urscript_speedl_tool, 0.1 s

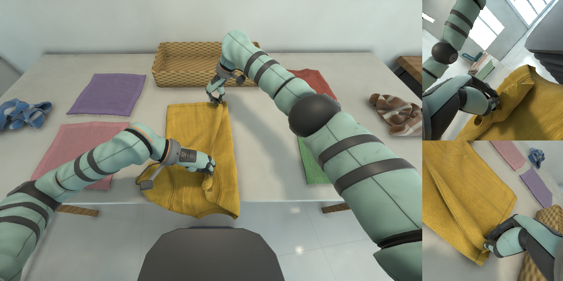R 32 438 443, 30 95 0, -95 30 0, 0, tips 16 37 103, 18 48 106, 4 40 102. L -12 421 150, 29 96 1, -96 29 0, 0, tips 15 -43 101, 19 -49 106, 4 -38 102. Base. Head 0 45. Camera 468, 0 86 51, 100 0 0

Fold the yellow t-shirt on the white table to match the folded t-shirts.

speedl(in_tool([0.007, -0.018, -0.004, 0.00, 0.00, 0.00]), a=5) # right
rq_move(255) # right
set_thumb([0.000, 0.000, 0.000]) # right
set_index([0.000, 0.000, 0.000]) # right
set_middle([0.000, 0.000, 0.000]) # right
speedl(in_tool([-0.001, -0.040, -0.009, 0.00, 0.00, 0.00]), a=5) # left
rq_move(255) # left
set_thumb([0.000, 0.000, 0.000]) # left
set_index([0.000, 0.000, 0.000]) # left
set_middle([0.000, 0.000, 0.000]) # left
set_base([0.000, 0.000, 0.00])
set_head([0.00, 0.00])
